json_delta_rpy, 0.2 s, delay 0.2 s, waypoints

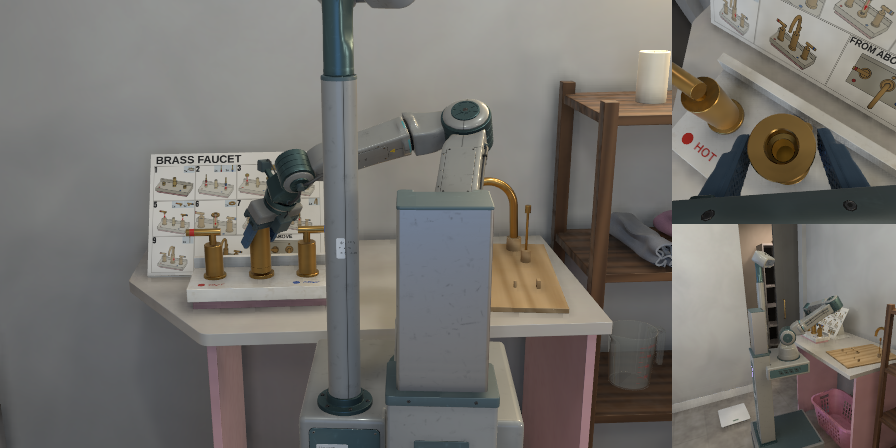R 438 372 134, 44 44 -78, 70 -71 0, 57. Base. Camera -1300 52 706, 95 8 -29, 8 -100 -2

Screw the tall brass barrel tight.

{"arm": {"position": {"x": -0.2, "y": -0.2, "z": 0.0}, "rotation": {"roll": 0.1, "pitch": 0.1, "yaw": -0.1}}, "base": {"forward": 0.0, "left": -0.1, "turn_left": 0.0}}
